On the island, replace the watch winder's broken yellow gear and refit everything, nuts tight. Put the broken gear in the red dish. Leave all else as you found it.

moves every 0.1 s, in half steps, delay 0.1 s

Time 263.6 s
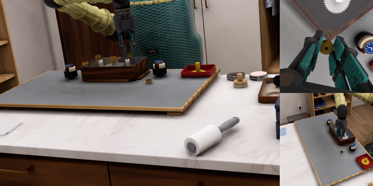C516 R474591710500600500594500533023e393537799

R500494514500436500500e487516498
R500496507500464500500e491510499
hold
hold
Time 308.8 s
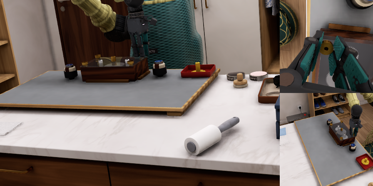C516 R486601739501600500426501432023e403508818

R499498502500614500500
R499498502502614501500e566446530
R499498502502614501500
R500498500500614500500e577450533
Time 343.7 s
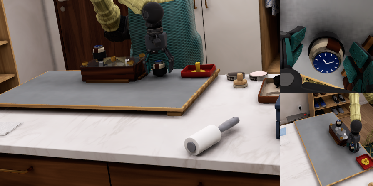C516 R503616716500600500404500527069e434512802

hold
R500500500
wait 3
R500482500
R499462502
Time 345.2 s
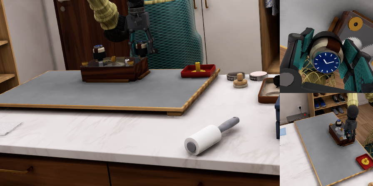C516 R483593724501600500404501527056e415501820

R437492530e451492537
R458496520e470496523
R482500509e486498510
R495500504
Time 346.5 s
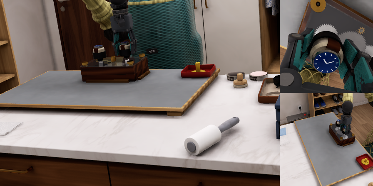C516 R471596730500600500404500527056e407500825

R500510500
hold
hold
R500502500500500500520
hold
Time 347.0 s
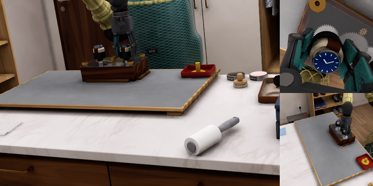C516 R471597730500600500404500527056e407500824

hold
hold
hold
hold
hold
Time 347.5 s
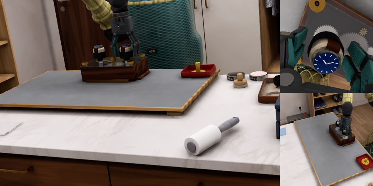C516 R470598730500600500404500527076e407500824

hold
R502482501
R502462501e499494512
R502446501e497490515
R500436500500500500536e500486517
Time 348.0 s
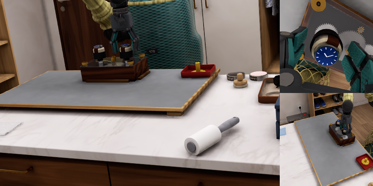C516 R471591730500600500404500527076e407499826

R500428500e504484519
R502428501e507486519
R500440500e505488513
R500456500e505492511
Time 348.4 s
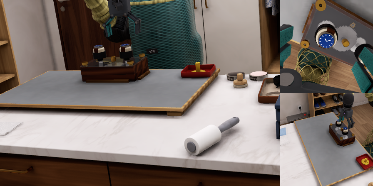C516 R471576730500600500404500527112e408496830

R500476500e504496505
Re502498501
hold
hold
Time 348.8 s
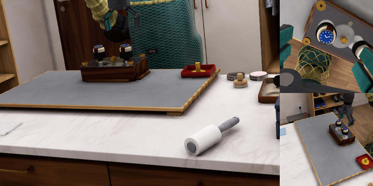C516 R470573730500600500404500527112e408495831

hold
hold
hold
hold
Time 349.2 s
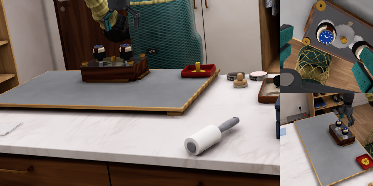C516 R470573730500600500404500527112e408495831

hold
hold
hold
hold
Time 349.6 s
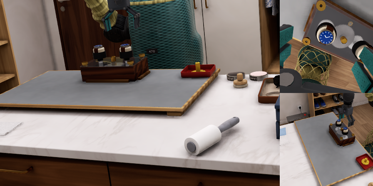C516 R470573730500600500404500527112e408495831

done
